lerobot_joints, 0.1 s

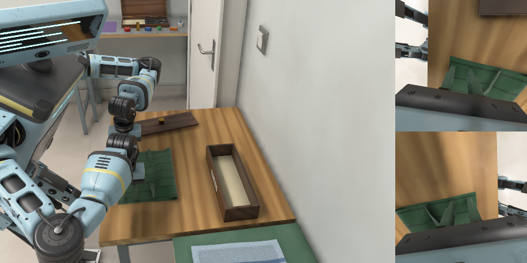R joints 102 42 -79 127 77 -97 -18, 394 -153 16, 0 -1 -100, -98 -19 0, 27. L joints 111 24 -90 128 80 -92 25, 343 56 17, 0 0 -100, 98 20 0, 28. Torso joints 346. Base. Camera 621 -840 787, -2 81 -59, 100 4 3
{"right_j1.pos": 102.2, "right_j2.pos": 41.6, "right_j3.pos": -79.2, "right_j4.pos": 127.2, "right_j5.pos": 77.1, "right_j6.pos": -97.4, "right_j7.pos": -17.7, "right_grip.pos": 25, "left_j1.pos": 110.8, "left_j2.pos": 24.2, "left_j3.pos": -90.4, "left_j4.pos": 127.6, "left_j5.pos": 79.7, "left_j6.pos": -92.2, "left_j7.pos": 24.6, "left_grip.pos": 25, "t1.pos": 345.6, "forward.pos": 0.0, "left.pos": 0.0, "turn_left.pos": 0.0}

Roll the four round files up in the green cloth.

{"right_j1.pos": 101.5, "right_j2.pos": 41.6, "right_j3.pos": -79.6, "right_j4.pos": 126.9, "right_j5.pos": 76.2, "right_j6.pos": -96.9, "right_j7.pos": -18.1, "right_grip.pos": 25, "left_j1.pos": 110.1, "left_j2.pos": 24.3, "left_j3.pos": -91.0, "left_j4.pos": 127.0, "left_j5.pos": 78.6, "left_j6.pos": -91.7, "left_j7.pos": 24.1, "left_grip.pos": 25, "t1.pos": 345.6, "forward.pos": 0.1, "left.pos": 0.0, "turn_left.pos": 0.0}
